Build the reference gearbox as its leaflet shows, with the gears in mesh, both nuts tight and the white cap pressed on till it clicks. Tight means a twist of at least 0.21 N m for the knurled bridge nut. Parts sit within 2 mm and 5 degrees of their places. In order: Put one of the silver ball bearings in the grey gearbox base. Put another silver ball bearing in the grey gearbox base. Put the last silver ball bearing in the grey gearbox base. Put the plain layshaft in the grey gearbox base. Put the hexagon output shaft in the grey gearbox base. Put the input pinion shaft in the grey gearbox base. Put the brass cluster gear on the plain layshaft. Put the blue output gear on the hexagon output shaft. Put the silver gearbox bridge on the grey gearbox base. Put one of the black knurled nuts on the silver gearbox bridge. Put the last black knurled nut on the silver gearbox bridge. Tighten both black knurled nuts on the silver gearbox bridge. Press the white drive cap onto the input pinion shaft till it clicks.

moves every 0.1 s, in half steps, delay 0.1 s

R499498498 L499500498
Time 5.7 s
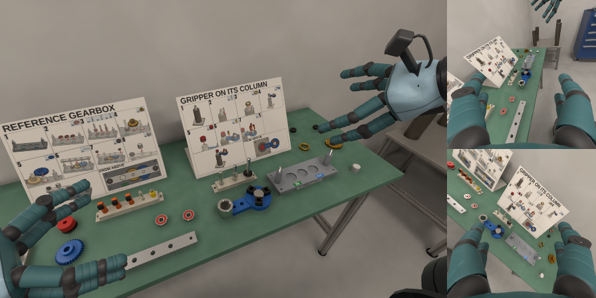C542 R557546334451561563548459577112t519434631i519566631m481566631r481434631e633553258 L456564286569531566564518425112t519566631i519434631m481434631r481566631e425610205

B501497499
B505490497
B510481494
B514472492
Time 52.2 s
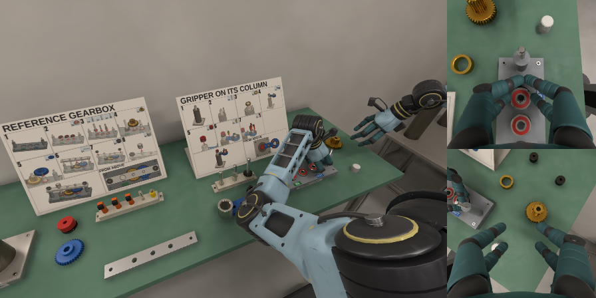C542 R627617402461588528558500582047t519468631i519531631m481531631r481469631e711556343 L586633383545588517537500407000t519511627i519496625m481476631r481522631e521602310

L499496498t500517503i500477505m500494500r500508500
L499492498m500493501r500508501
L499492498m500496501r500505501
Lm500498500r500502500
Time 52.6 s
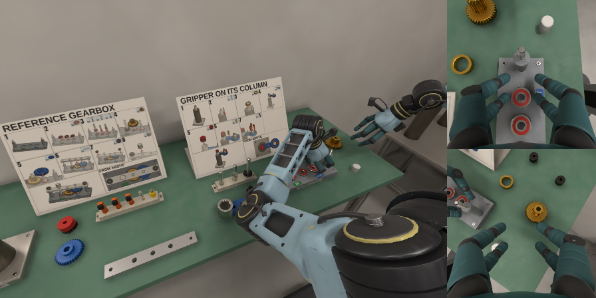C542 R627617402461588528558500582047t519468631i519531631m481531631r481469631e711556343 L586633383545588517537500407040t519529631i519473631m481471631r481529631e521601310

hold
Lr500499500
L499498496
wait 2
L494474496500490500500
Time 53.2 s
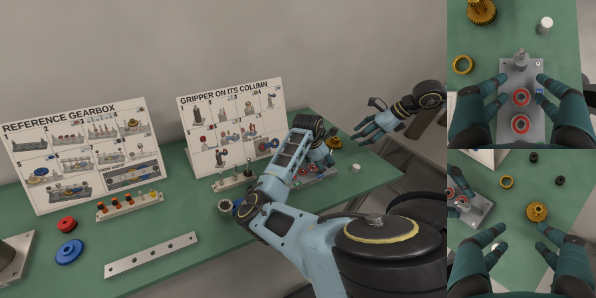C542 R627617402461588528558500582047t519468631i519531631m481531631r481469631e711556343 L586632383545588517537500407044t519530631i519470631m481469631r481531631e521601310

L483450494500478500500t500496500i500503500m500504500r500496500e492500497
L455428490500466500500i500506499m500506499r500493499
L424420483500458500500i500503500m500504500r500497500
L395424480500454500500t500495499i500508499m500508499r500492498
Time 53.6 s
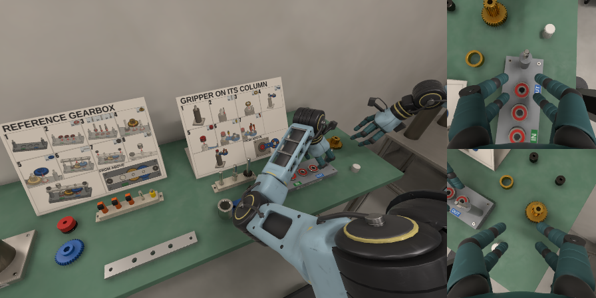C542 R627617402461588528558500582047t519468631i519531631m481531631r481469631e711557343 L582624382542588523548500412038t519527631i519473630m481473631r481527631e520601309

L379434477500454500500t500500501i500499500m500500501r500499500e439498460
L369446475500454500500t500500501i500499501r500501501e440498453
L365454474500452500500i500497501r500503501e441498448
L362462473498452501500e442494446
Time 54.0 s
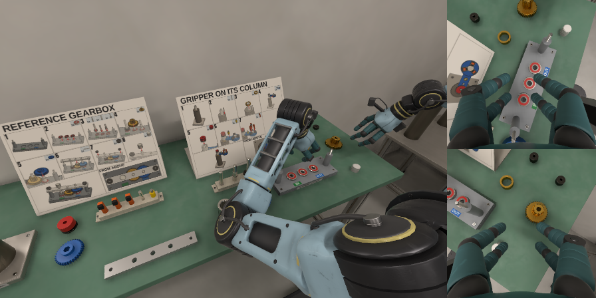C542 R627617402461588528558500582047t519468631i519531631m481531631r481469631e711557343 L563614379535587533569500428036t519526631i519474631m481474631r481525631e510601303

L360468474498452501500e444492445
L360470474498452501500e445488444
L360472474498452501500e450488445
L358476473501452502500e454486445
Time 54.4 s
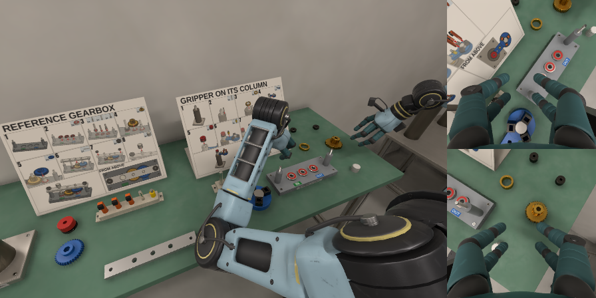C542 R627617402461588528558500582047t519468631i519531631m481531631r481469631e711556343 L540608376526587541586499449037t519526632i519473631m481474631r481526631e500600294

L358480473501452502500e458486444
L356486474501452502500e462484444
L359496475498452501500e467484444
L366512476498450501500e474490446
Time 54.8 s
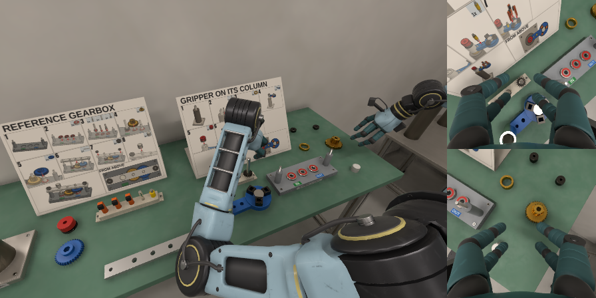C542 R627617402461588528558500582047t519468631i519531631m481531631r481469631e711557343 L517605372514587547596499473037t519526632i519473631m481474631r481526631e493598285

L379528477498450501500e484496448
L411542482499452503500
L444548488501454502500
L471538492501466502500
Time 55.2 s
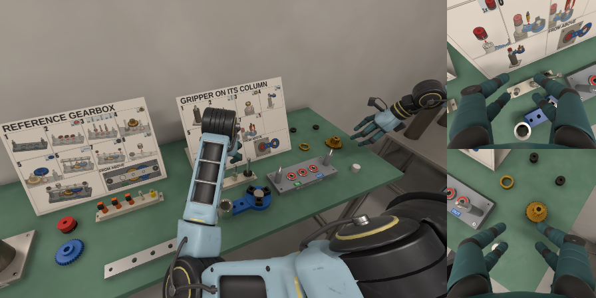C542 R627617402461588528558500582047t519468631i519531631m481531631r481469631e711556343 L499610369501588548600499500037t519526632i519473631m481474631r481526631e490597276

hold
hold
hold
hold
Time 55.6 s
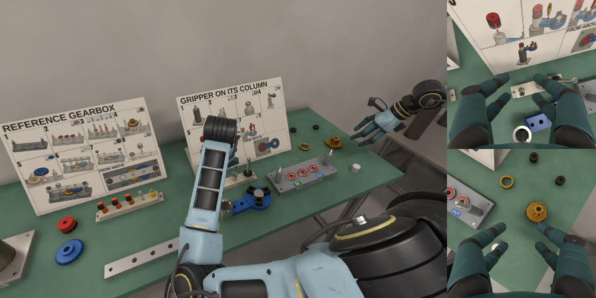C542 R627617402461588528558500582047t519468631i519531631m481531631r481469631e711556343 L496614369495588548599499511037t519526632i519473631m481474631r481526631e490598274

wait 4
L501512502t500497499i500503499m500504499r500497499
L501526504t500493498i500508498m500509498r500491498
L501534504t500498499i500503499m500503499r500497499
L501536502t500495499i500508498m500508498r500492498
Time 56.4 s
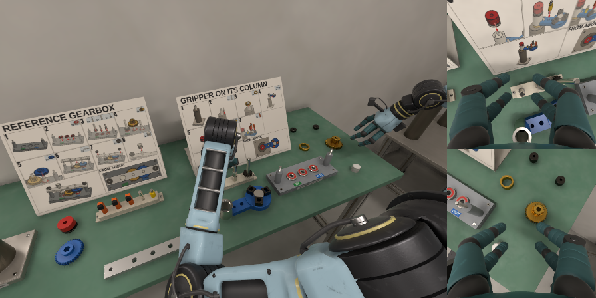C542 R627617402461588528558500582047t519468631i519531631m481531631r481469631e711556343 L497615369495588548599500511032t519523631i519476630m481476631r481524631e491599273

L502534499t500500501i500501500m500501500r500499500
L501534497t500496499i500506499m500507499r500494499
L501524497t500497501i500501502m500502502r500499502
L499516498i500501502r500498502
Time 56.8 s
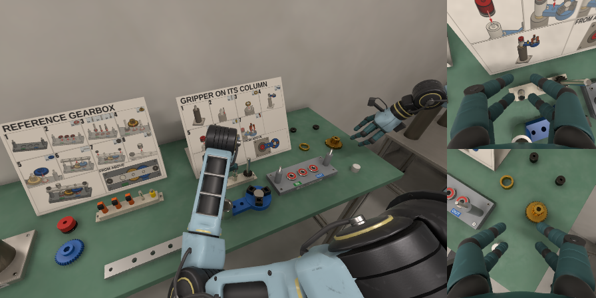C542 R627617402461588528558500582047t519468631i519531631m481531631r481469631e711556343 L497621370495588548599500511024t519520630i519481629m481481630r481519630e492600272

Lt500497501i500501501m500502501r500498501
Lt500496500i500504500m500504500r500496500
Lt500495500i500505500m500505500r500495500
Lt500495500m500505500r500495500
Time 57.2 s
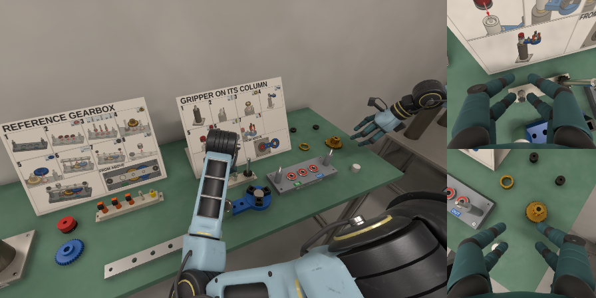C542 R627617402461588528558500582047t519468631i519531631m481531631r481469631e711556343 L497623370495588548599500511018t519516631i519483631m481484631r481516631e492600271

Lt500495500i500504500m500504500r500496500
Li500505500m500501500r500501500
L499498498t500498499i500503499m500505498r500496498
L499496498t500496498i500508497m500511496r500490496
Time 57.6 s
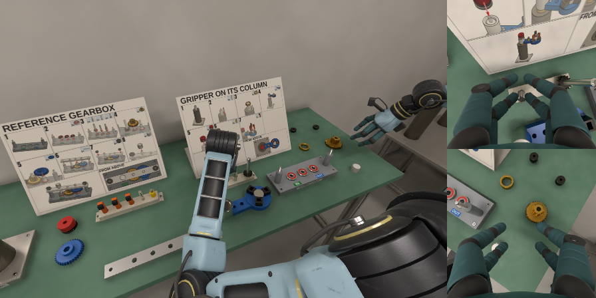C542 R627617402461588528558500582047t519468631i519531631m481531631r481469631e711556343 L497623370495588548599500511008t519511631i519487631m481488632r481513631e492600271

L499490498t500493496i500512494m500516493r500483493
L501482497t500493496i500512494m500516492r500483493e502502510
L501476497r500484493
L501472497t500496498i500507496
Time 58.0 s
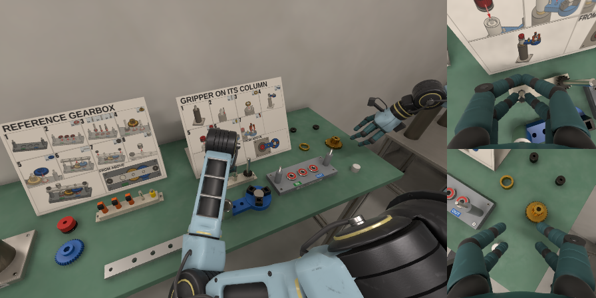C542 R627617402461588528558500582047t519468631i519531631m481531631r481469631e711557343 L497622370495588548599500511000t519506629i519494628m481489631r481512631e492600272

L501478497
hold
L499494498
hold
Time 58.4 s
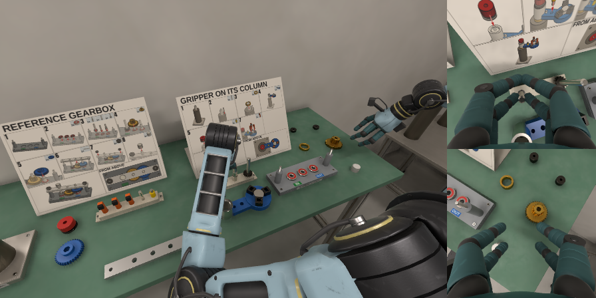C542 R627617402461588528558500582047t519468631i519531631m481531631r481469631e711557343 L497619370495587548599500511000t519506628i519495628m481489631r481512631e492600273

hold
hold
L509476494498508501500
L522456491498516501500
L553438481500520500500
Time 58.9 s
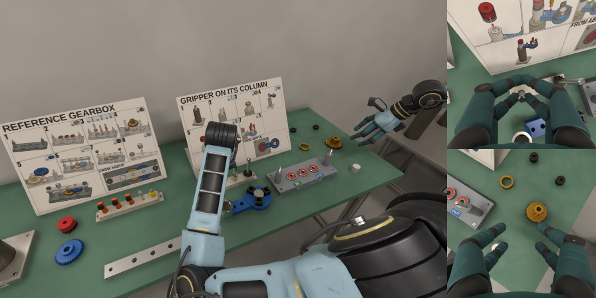C542 R627617402461588528558500582047t519468631i519531631m481531631r481469631e711557343 L497618369495588548599500510000t519506628i519495628m481489631r481512631e491600273

L581434472500524500500
L604442465500524500500e506502521
L618452461500524500500m500515493e510504526
L626464465499524498500e504496531
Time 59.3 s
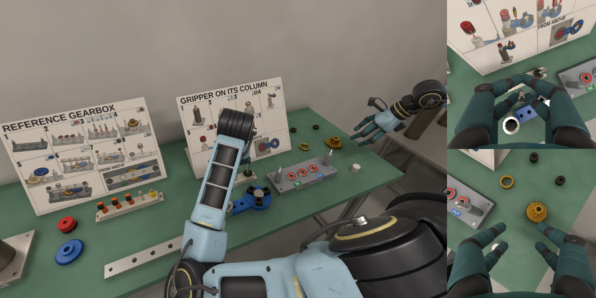C542 R627617402461588528558500582047t519468631i519531631m481531631r481469631e711557343 L510607365501588548600500497000t519506628i519495628m481489631r481512631e490598275

L631472471499524498500e497482540
L633478481497526499500e500480554
L634480491497526499500e507478571
L634486507499526498500e519480585
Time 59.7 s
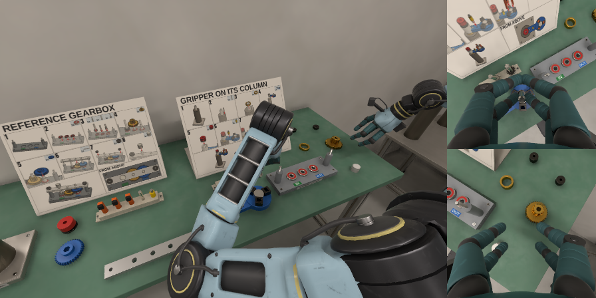C542 R627617402461588528558500582047t519468631i519531631m481531631r481469631e711557343 L531603361507588547599501484000t519506628i519495628m481489631r481512631e491597281

L634490522499526498500e527476595
L628496541499526498500e538474599
L624500556499524498500
L615512568499524498500
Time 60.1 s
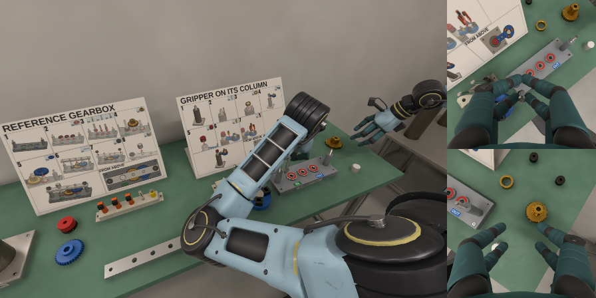C542 R627617402461588528558500582047t519468631i519531631m481531631r481469631e711557343 L553602366514588545595500470000t519506628i519495628m481489631r481512631e495593296

L607526574501524497500
L587548566502526499500
L566566551502524499500
L539570532502518499500
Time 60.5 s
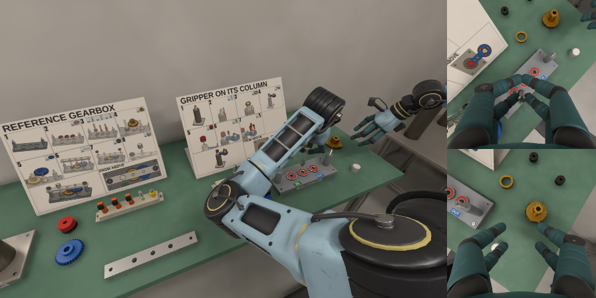C542 R627617402461588528558500582047t519468631i519531631m481531631r481469631e711556343 L569607377520589542591500458000t519506628i519495628m481489631r481512631e505591309

L519564514e513524488
L506542504
hold
hold
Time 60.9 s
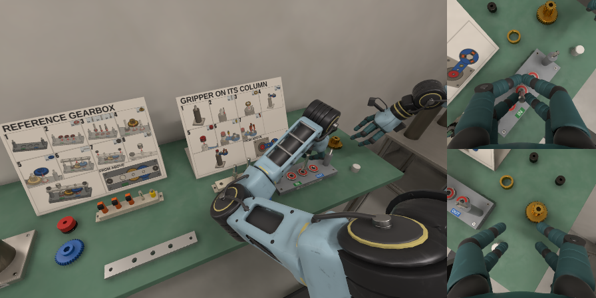C542 R627617402461588528558500582047t519468631i519531631m481531631r481469631e711556343 L573616380522589541588500452000t519506628i519495628m481489631r481512631e508594309

hold
hold
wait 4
L501502497502500499500
L502506499
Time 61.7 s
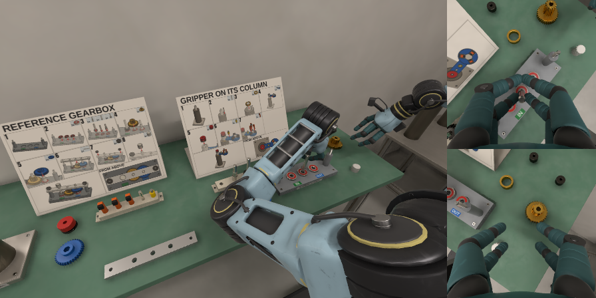C542 R627617402461588528558500582047t519468631i519531631m481531631r481469631e711556343 L573617380523588541588500452000t519506628i519495628m481489631r481512631e508595308

hold
hold
hold
hold
L499502498
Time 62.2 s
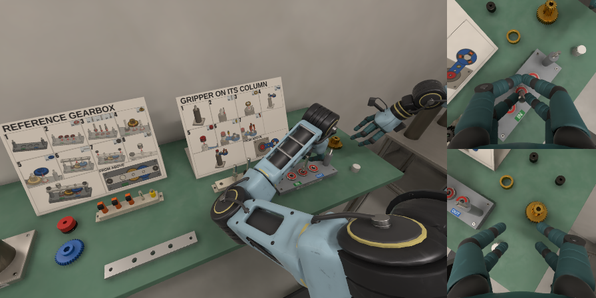C542 R627617402461588528558500582047t519468631i519531631m481531631r481469631e711556343 L573618380523588542588500452000t519506628i519495628m481489631r481512631e508595308

L497508497
L497514497
L497518497
L499514498
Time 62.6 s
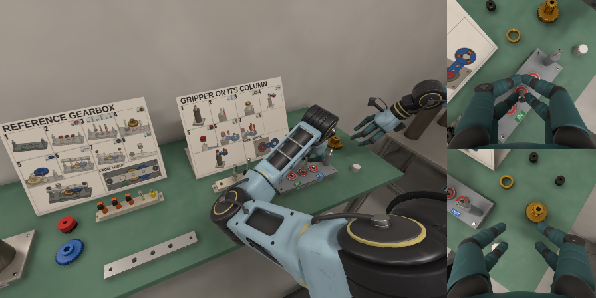C542 R627617402461588528558500582047t519468631i519531631m481531631r481469631e711556343 L573619380523588542588500452000t519506628i519495628m481489631r481512631e508595308

hold
hold
hold
L499500496
hold
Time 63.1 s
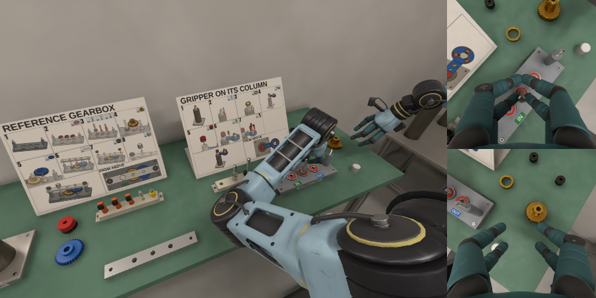C542 R627617402461588528558500582047t519468631i519531631m481531631r481469631e711556343 L573621380523588542588500452000t519506628i519495628m481489631r481512631e508596307

hold
L499500498i500507497
Lt500500499i500502499m500509496r500490496
L499500498t500508502i500493502m500499499r500500499
Lt500513503i500486503m500492500r500507500
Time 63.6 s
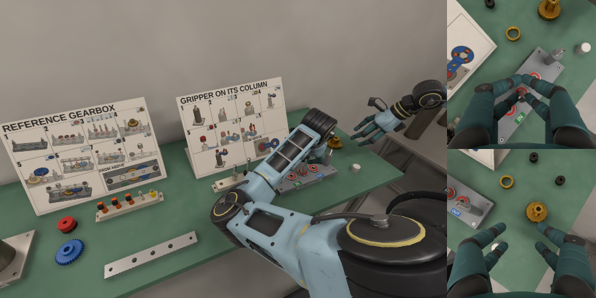C542 R627617402461588528558500582047t519468631i519531631m481531631r481469631e711556343 L573621380523588542588500452000t519507628i519494628m481489631r481512631e508596307

Lm500491500r500509500
Li500490502m500491500r500509500
Lm500496500r500504500
hold
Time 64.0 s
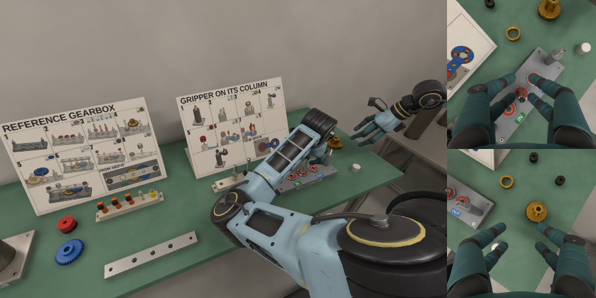C542 R627617402461588528558500582047t519468631i519531631m481531631r481469631e711556343 L573621380523588542588500452021t519519631i519482631m481481631r481519631e508596307

hold
L494478496502492499500
L485456495502486499500t500507500i500494500m500495500r500505500
L458436493500478500500i500493500m500494500r500506500
L430430491500472500500
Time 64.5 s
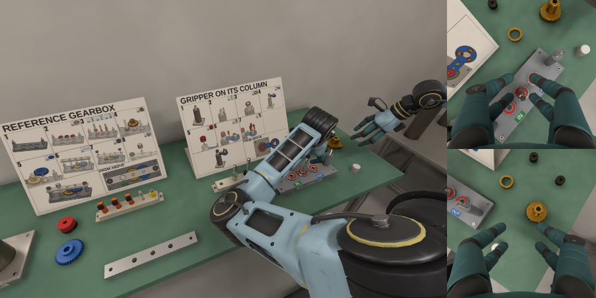C542 R627617402461588528558500582047t519468631i519531631m481531631r481469631e711556343 L572619380522588543589500455026t519521631i519479631m481479631r481521631e507595307

L402438487500468500500e460484480
L384452486500468500500e451488464
L373470484500468500500e447490452
L369482484500468500500e445488444
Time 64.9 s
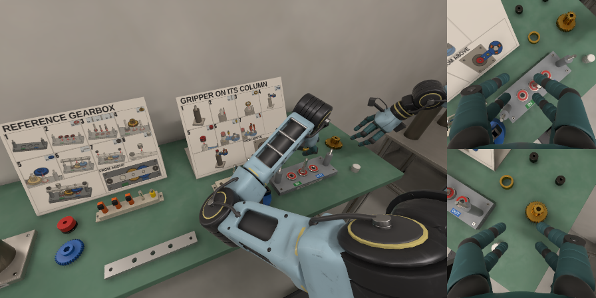C542 R627617402461588528558500582047t519468631i519531631m481531631r481469631e711556343 L559609379515588546595499470037t519526631i519473631m481474631r481527631e501593305

L367490484498468501500e446488440
L367496484498468501500e449486438
L365500485499466503500e453486437
L367504484501466502500e460486436
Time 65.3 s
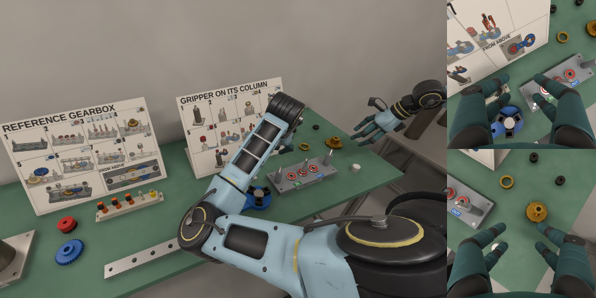C542 R627617402461588528558500582047t519468631i519531631m481531631r481469631e711556343 L538607377507588547599499487037t519526631i519473631m481473631r481527631e492591295

L373508484501466502500
L384514486501468502500
L409522487501468502500
L436524491501470502500
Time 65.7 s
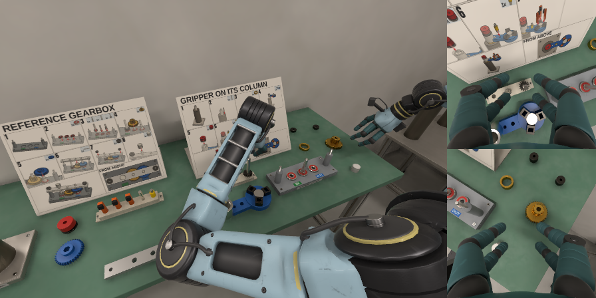C542 R627617402461588528558500582047t519468631i519531631m481531631r481469631e711556343 L517608375498588548600499506037t519526631i519473631m481473631r481527631e486588285

L463518493500478500500
hold
L495504498
hold
